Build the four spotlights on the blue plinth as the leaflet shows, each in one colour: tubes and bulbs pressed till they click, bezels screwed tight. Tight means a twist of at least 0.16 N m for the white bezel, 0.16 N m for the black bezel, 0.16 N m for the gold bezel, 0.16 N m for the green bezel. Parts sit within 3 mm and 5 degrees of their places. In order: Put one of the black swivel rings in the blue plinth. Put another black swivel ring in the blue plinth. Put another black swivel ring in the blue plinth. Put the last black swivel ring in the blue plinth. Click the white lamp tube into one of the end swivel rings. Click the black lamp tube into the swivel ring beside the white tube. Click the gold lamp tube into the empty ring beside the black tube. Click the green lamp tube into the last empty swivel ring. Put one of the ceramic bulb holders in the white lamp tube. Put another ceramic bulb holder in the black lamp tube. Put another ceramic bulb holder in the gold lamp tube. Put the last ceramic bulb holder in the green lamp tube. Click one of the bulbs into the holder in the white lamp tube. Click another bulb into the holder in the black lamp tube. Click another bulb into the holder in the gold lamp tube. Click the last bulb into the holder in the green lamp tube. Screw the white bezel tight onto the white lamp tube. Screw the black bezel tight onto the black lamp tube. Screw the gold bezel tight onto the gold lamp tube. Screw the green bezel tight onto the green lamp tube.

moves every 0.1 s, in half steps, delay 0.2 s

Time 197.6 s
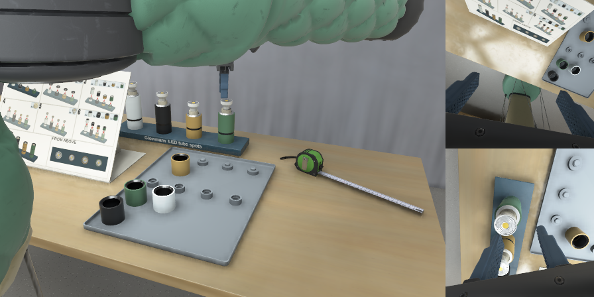C526 R500584514500600500511500401048e564512404 L389513463500600500598500483110e267474435

R448534379498418501500e524518470
R447540381498418501500e519520474
R447540381498420501500e515520478
R446538379498420501500e512518482
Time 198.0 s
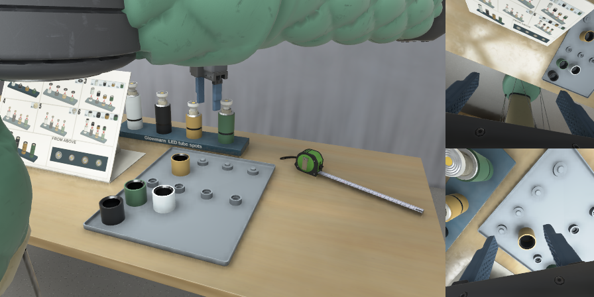C526 R489587488500600501565501424066e573511395 L389513462500600500599500483110e267474435

R448538379498420501500e509518485
R448538379498420501500e506520489
R450540382500422500500e498522496
R452546392500428500500e494524502
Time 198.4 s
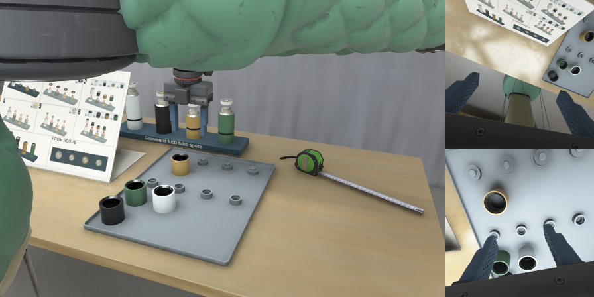C526 R477596462500600501597500475066e577514388 L389513463500600500599500483110e267474435

R458550407497438499500
R473546436497458499500
R485538465500478500500
R496520484500490500500
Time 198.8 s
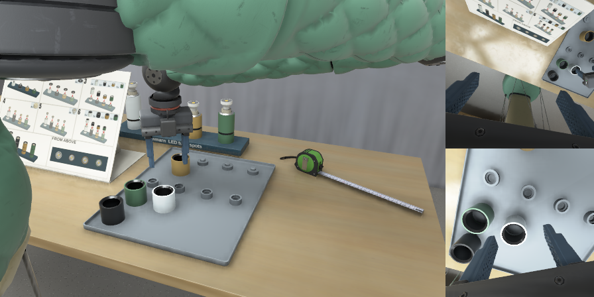C526 R467606439500600500596500529066e577519387 L389513463500600500599500483110e267474435

R499504494
hold
R499498498
R499500498
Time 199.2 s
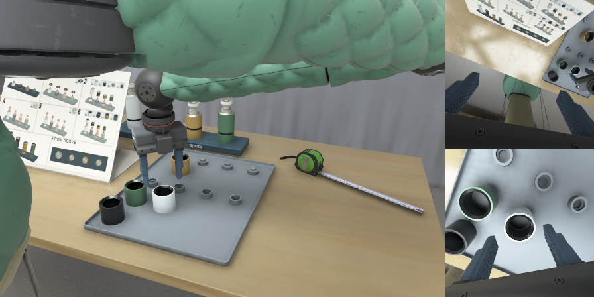C526 R465611435500600500592500540066e577522387 L389513463500600500599500483110e267474435

R499514498
R501532497
R501546497
R501548497e491522508
R501538497
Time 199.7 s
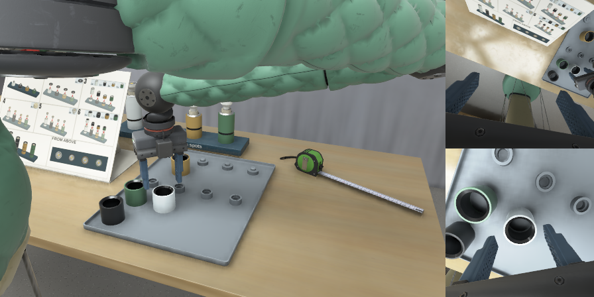C526 R465615435500600500592500539066e576524387 L389513463500600500599500483110e267474435

R498522496501500502475
R498510496
hold
hold
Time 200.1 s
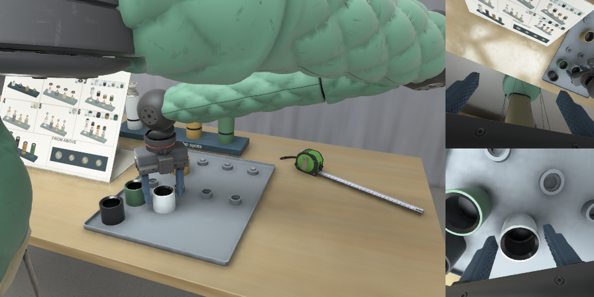C526 R465624435500600500592500539066e575528388 L389513463500600500599500483110e267474435

hold
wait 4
R499496498
R499492498
R499484498
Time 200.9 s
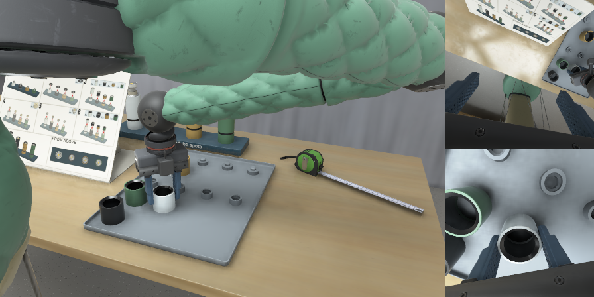C526 R465625435500600500592500539051e575528388 L389513463500600500599500483110e267474435

R501476497
R501464497
R499452498
R499444498e501472506
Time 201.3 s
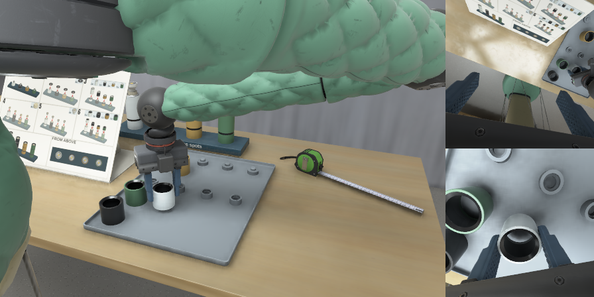C526 R465622435500600500592500539051e576527387 L389513463500600500599500483110e267474435

R501438497
R501428497
R499424498
R499418498e500462504
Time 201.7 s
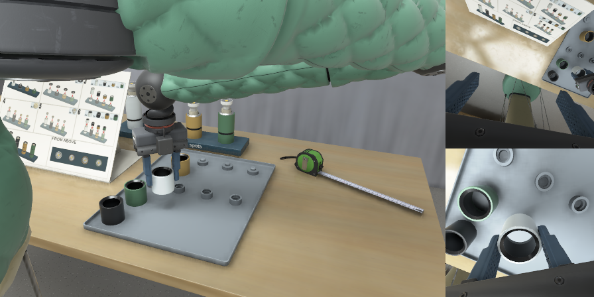C526 R465610435500600500592500539051e577521387 L389513463500600500599500483110e267474435

R499412498e500456504
R499396498e503452501
R500376500e504444498
R495374513499488498500e496442510 Le507500506
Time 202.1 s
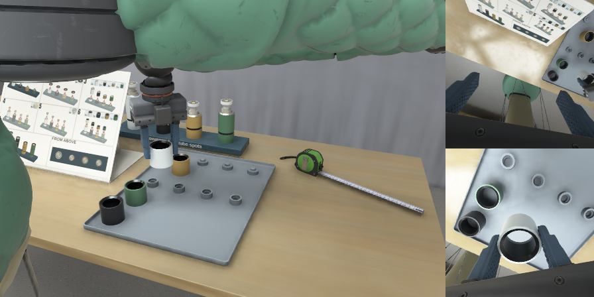C526 R465593435500600500592500539051e579512386 L389513463500600500599500483110e267474435

R486386532499474498500e483446527
R475408565500450500500e467458545
R466426593500430500500e452464562
R458444611500418500500
